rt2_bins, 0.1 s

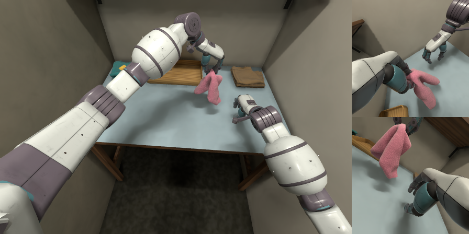R 693 -275 902, 35 -1 -94, 94 0 35, 40, tips 21 28 153, 30 89 155, 5 89 154. L 800 -114 1062, 10 -4 -99, -14 99 -6, 0, tips 21 -48 152, 29 -69 155, 5 -66 153. Base. Camera 123 6 1529, 63 5 -78, 8 -100 0

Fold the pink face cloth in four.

0 128 128 128 128 128 128 168 128 128 128 128 128 128 128 128 128 124 130 128 128 129 128 255 128 128 128 128 128 128 128 128 128 128 128 128
